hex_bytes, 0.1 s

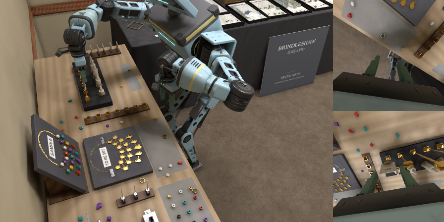R -391 839 1139, 1 100 0, -36 1 93, 61. L 17 851 978, 1 100 1, -66 0 75, 48. Base. Camera 1033, 1 68 73, 100 -2 0

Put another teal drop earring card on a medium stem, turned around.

79989177C80080080071F800800800800800800913800800800
